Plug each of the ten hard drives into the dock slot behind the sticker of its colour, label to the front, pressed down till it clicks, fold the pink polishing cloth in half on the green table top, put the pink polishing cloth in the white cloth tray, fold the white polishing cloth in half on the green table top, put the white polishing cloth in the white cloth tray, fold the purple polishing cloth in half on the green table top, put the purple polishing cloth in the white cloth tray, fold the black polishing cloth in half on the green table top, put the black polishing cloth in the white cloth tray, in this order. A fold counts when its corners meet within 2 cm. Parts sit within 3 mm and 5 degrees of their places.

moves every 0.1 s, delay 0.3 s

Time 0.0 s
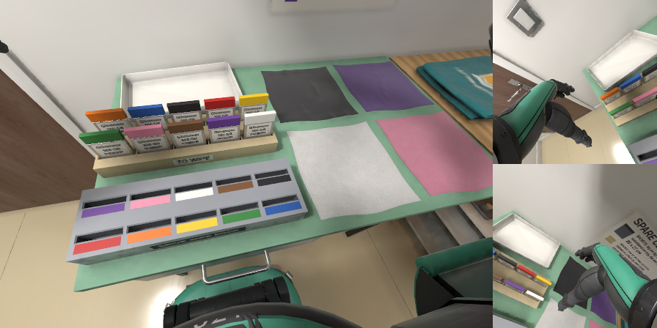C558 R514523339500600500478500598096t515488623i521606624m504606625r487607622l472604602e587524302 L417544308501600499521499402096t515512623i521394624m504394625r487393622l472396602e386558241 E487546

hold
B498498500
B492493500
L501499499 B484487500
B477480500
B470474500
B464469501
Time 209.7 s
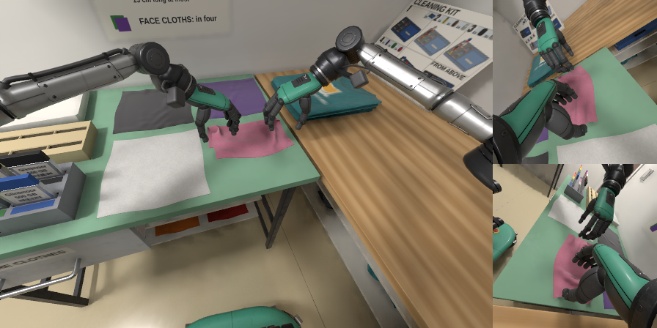C551 R534588352497600495400497493060t515509624i521584625m504585625r487585622l472587609e601548287 L490588342505600497409503459060t515491624i521416626m504415625r487416622l473413609e407540274 E490538

L500500498
hold
hold
B502500500
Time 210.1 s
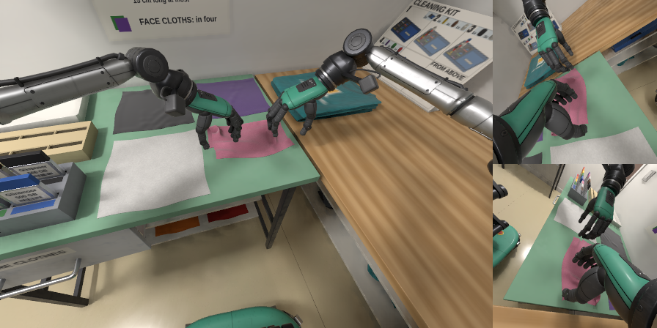C551 R535588347498600494400497493061t515509624i521584625m504585625r487585622l472587609e604547285 L491588338504600496409502459060t515491624i521416626m504415625r487416622l473413609e406540273 E490538

B507501500
B515502500
B523503501
R499501502500500500500 B529504501
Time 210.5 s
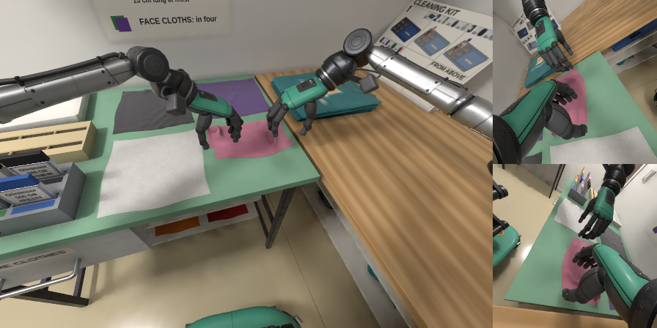C551 R535587348498600494400497493061t515509624i521584625m504585625r487585622l472587609e603547286 L491588338504600496409502459060t515491624i521416626m504415625r487416622l473413609e406540274 E490538

B532505501
B532505500
B531504500
B527504500
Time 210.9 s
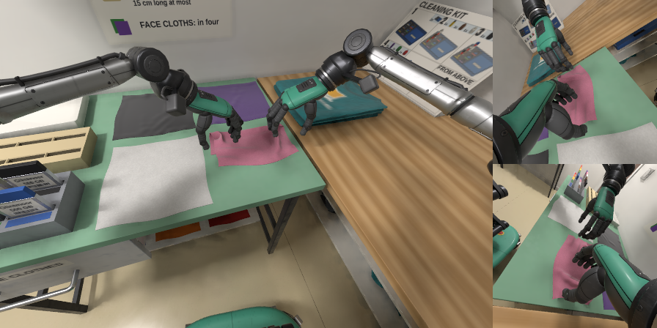C551 R535588347497600495400497493061t515509624i521584625m504585625r487585622l472587609e604547285 L491588337504600496409502459060t515491624i521416626m504415625r487416622l473413609e406540273 E490538

B521503501
L500499499 B513502500
hold
hold
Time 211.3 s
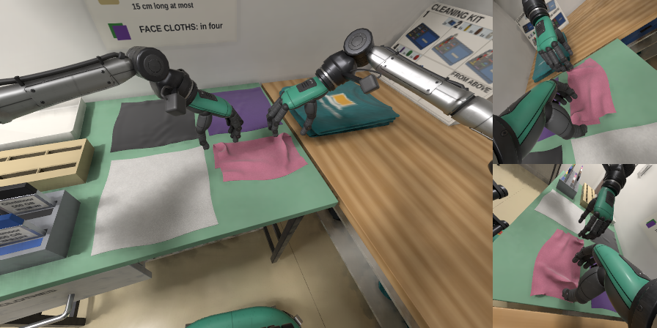C551 R535588347498600494400497493061t515509624i521584625m504585625r487585622l472587609e604547284 L491588337504600496409502459060t515491624i521416626m504415625r487416622l473413609e406540273 E490538

hold
hold
hold
R501502497500497500500 L503501497500501500500
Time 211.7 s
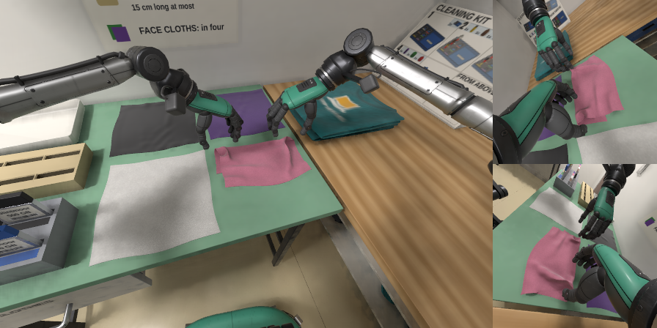C551 R535587348497600495400497493061t515509624i521584625m504585625r487585622l472587609e604547286 L491588338504600496409502459060t515491624i521416626m504415625r487416622l473413609e406540274 E490538

R503503491500493500500 L507502491500502500500
R505505483500492500500 L513505483500503500500
R508509477500492499500 L518509476
R510515471500492499500 L523513471500502500500
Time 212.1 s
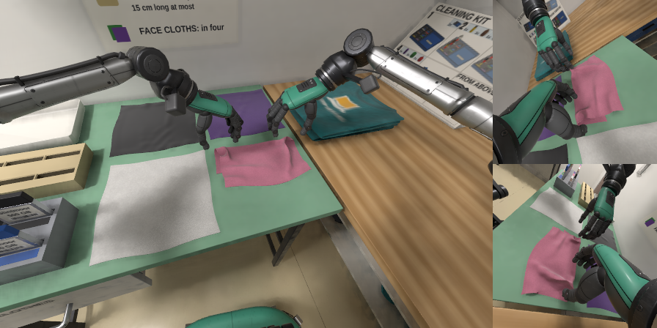C551 R535588346498600495401497489061t515509624i521584625m504585625r487585622l472587609e604547285 L492588336504600496408502460060t515491624i521416626m504415625r487416622l473413609e406540273 E490538

R510520470500491500500 L525516469500503500500
R508523476500491500500 L520522475500503500500e503506501
R505524486499492500500 L513525483500503499500e503507501
R501520494499492500500 L506522492
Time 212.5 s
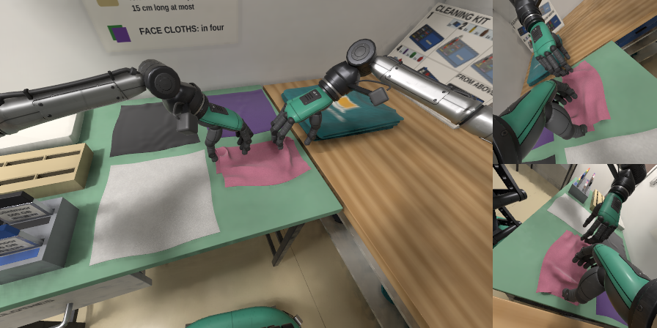C551 R539594335499600495403498477061t515509624i521584625m504585625r487585622l472587609e610549279 L501593325503600496407502464060t515491624i521416626m504415625r487416622l473413609e406542273 E490538

R499515498499492499500 L502516497500502500500
R500506500500495499500 L500508500
R500501500 L501502500500501500500
R500499499
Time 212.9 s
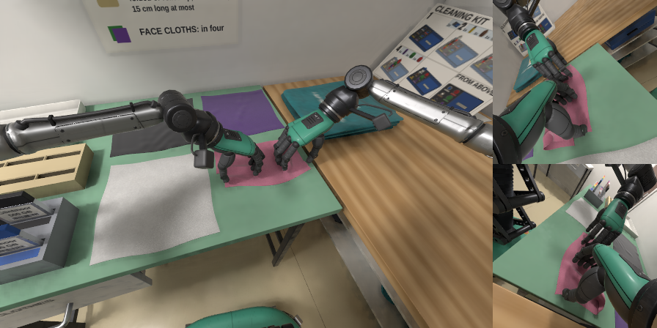C551 R540602331500600494406498466061t515509624i521584625m504585625r487585622l472587609e609551278 L504602320504600496406502467060t515491624i521416626m504415625r487416622l473413609e407545273 E490538

L500499499
hold
R500500500 L499500500
R499502499 L499502502
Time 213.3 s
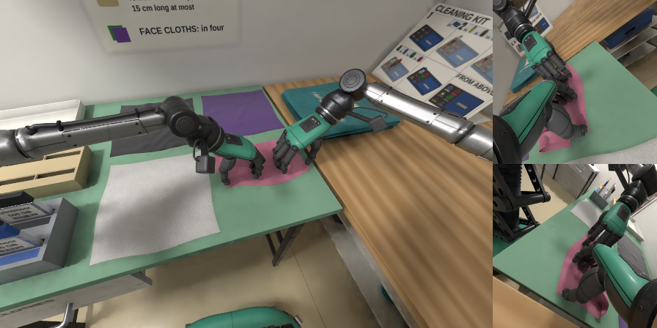C551 R540603331500600494407498464061t515509624i521584625m504585625r487585622l472587609e609552279 L505603321504600496405502467060t515491624i521416626m504415625r487416622l473413609e407545274 E490538

R499504499t500501500r500498500l500498500 L499504503t500498500i500501499m500502500r500501500l500501500
R499504499t500506500i500497500m500499500r500494500l500494500 L500504502t500495500m500501500r500505500l500505500
R499502499t500503500i500498500m500498500r500498500l500499500 Lt500489500i500503500m500502500
Rt500505500i500498500m500499500r500496500l500497500 L501503501t500483498i500506500m500504499l500504500
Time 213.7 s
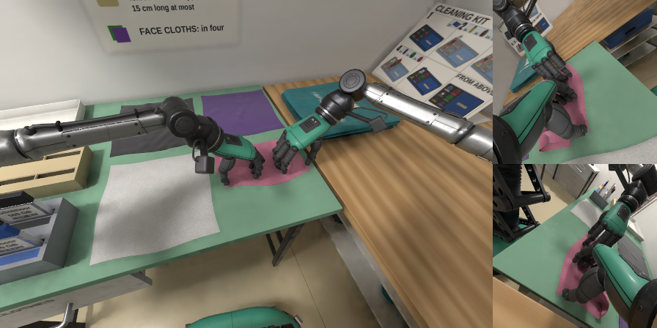C551 R540604331500600494407498464060t515509624i521584625m504585625r487585622l472586610e609552279 L504603321504600496406502467060t515491624i521416626m504416625r487416622l473413609e407546274 E490538

R499501500500500501500t501513500i500495500m500497500r500497500 Lt501477497i500508499m500506499r500502500
R499501500t501522497i500490499m500495499l500497500 Lt501474496i500510499m500507499r500503500l500502500
Rt502529494i500486498m500492498r500498500l500498500 L502502500t501482497i500508499m500507500r500505500l500505500
R498501499i500488498m500491499r500495500l500495500 L501501500500500499500t500494499i500505500m500506500r500507500l500507500
